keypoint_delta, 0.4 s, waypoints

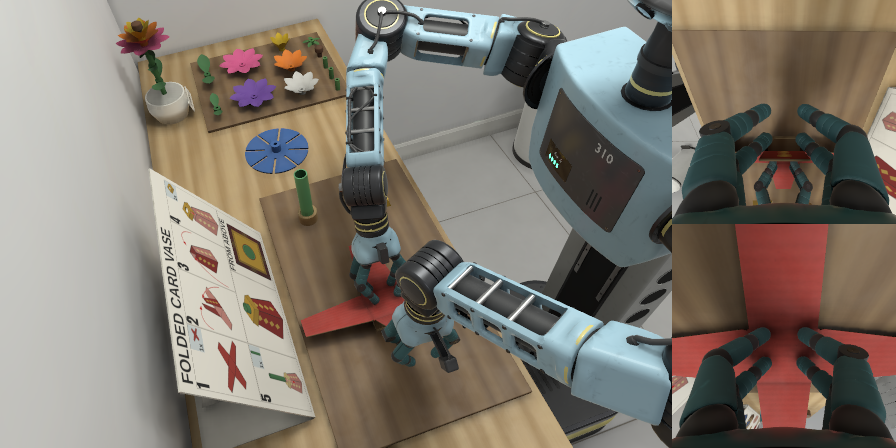R 29 842 504, 11 93 -36, 95 0 31, 28, tips 19 -22 132, 19 22 131, -19 22 131, -19 -22 131. L 79 773 354, -1 100 3, -95 0 -31, 27, tips 19 22 131, 19 -21 131, -19 -21 131, -19 22 131. Base. Camera 882, -6 78 62, 100 7 0

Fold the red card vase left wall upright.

R500504500505499502496499499t500500499i500500500m500500499r500500499 L489475532487497525495497528t500500500i500499500m500500499r500500499
